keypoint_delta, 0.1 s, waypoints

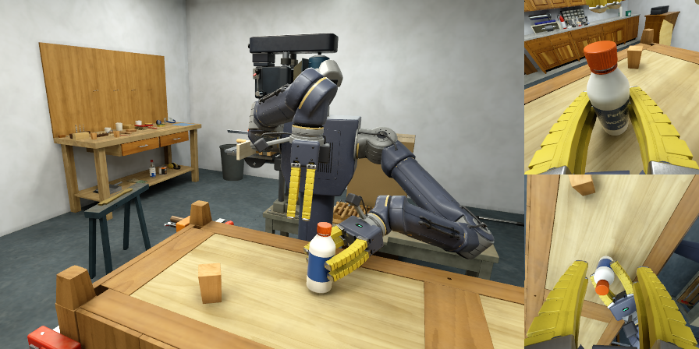R 85 262 670, -5 100 0, 16 0 99, 75. L 130 380 644, -82 31 -48, -51 0 86, 50. Camera 1502, 0 27 96, 100 -2 0

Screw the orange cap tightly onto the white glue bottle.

R467508496524498498452498487 L496503490514499467516500491
